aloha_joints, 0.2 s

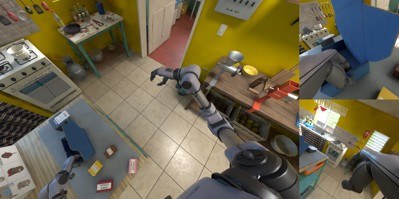R joints 13 35 123 57 -67 1, 541 -271 406, 28 35 -89, 83 39 41, 36, tips 15 22 124, 23 72 125, 5 73 125, -13 73 122, -34 73 109. L joints -7 32 87 56 -45 -7, 431 404 67, 0 -34 -94, -100 1 0, 10, tips 15 -32 124, 21 -58 126, 5 -56 125, -11 -54 121, -29 -53 110. Torso joints 679. Base. Camera 215 -33 913, 41 -24 -88, -51 -86 0
[-0.127, 0.555, 1.525, 0.983, -0.786, -0.127, 0.10, 0.015, -0.032, 0.124, 0.021, -0.058, 0.126, 0.005, -0.056, 0.125, -0.011, -0.054, 0.121, -0.029, -0.053, 0.110, 0.221, 0.606, 2.140, 0.991, -1.169, 0.018, 0.37, 0.015, 0.022, 0.124, 0.023, 0.072, 0.125, 0.005, 0.073, 0.125, -0.013, 0.073, 0.122, -0.034, 0.073, 0.109, 0.679, 0.000, 0.000, 0.000]

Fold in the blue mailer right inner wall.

[-0.127, 0.555, 1.525, 0.983, -0.786, -0.127, 0.29, 0.015, -0.023, 0.124, 0.022, -0.068, 0.125, 0.005, -0.068, 0.125, -0.012, -0.062, 0.121, -0.032, -0.066, 0.110, 0.221, 0.607, 2.140, 0.992, -1.168, 0.018, 0.37, 0.015, 0.022, 0.124, 0.023, 0.072, 0.125, 0.005, 0.073, 0.125, -0.014, 0.073, 0.122, -0.034, 0.073, 0.109, 0.679, 0.000, 0.000, 0.000]
